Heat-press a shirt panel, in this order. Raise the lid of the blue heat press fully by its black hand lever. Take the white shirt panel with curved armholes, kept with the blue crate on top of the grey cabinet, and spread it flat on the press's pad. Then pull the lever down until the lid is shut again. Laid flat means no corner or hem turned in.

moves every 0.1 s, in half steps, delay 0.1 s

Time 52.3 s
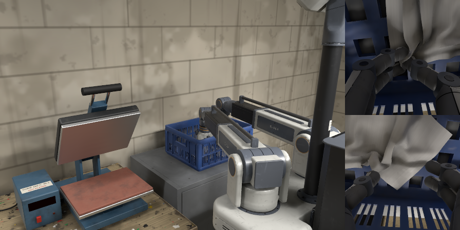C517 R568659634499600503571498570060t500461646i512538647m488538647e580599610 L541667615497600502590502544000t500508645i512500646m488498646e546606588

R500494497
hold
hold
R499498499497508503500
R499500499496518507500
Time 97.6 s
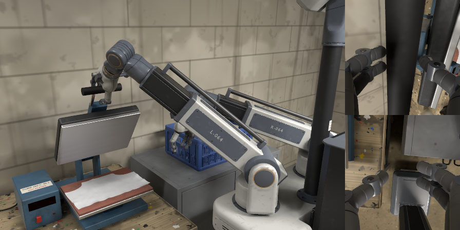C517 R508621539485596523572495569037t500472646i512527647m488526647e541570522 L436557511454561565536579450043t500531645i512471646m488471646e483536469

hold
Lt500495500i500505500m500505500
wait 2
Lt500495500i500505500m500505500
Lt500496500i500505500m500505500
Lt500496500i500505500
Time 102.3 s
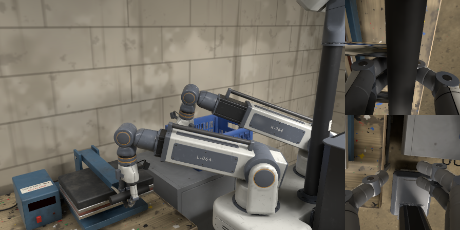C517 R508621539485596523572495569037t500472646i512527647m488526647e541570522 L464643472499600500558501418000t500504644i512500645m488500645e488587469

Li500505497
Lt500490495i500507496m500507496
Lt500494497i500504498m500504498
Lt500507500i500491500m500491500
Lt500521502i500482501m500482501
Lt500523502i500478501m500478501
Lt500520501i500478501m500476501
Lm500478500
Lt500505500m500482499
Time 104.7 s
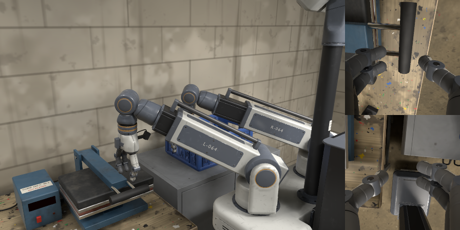C517 R508621539485596523572495569037t500472646i512527647m488526647e541570522 L464615471494599508558510419042t500530646i512471646m488471647e489565465

hold
hold
hold
L501498501
hold
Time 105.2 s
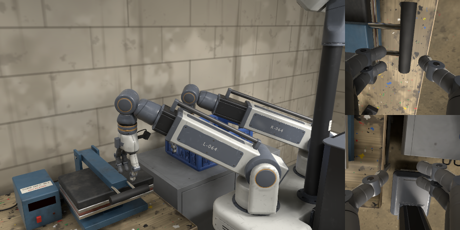C517 R508621539485596523572495569037t500472646i512527647m488526647e541570522 L464615471494599508558510419042t500530646i512471646m488471647e489565465

hold
hold
hold
hold
hold
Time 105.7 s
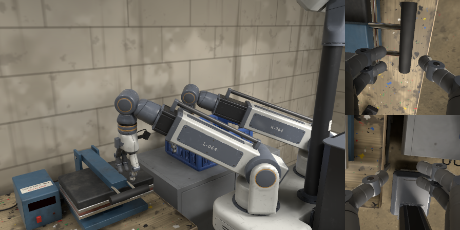C517 R508621539485596523572495569037t500472646i512527647m488526647e541570522 L463615472494599508558510419042t500530646i512471646m488471647e489565465

done
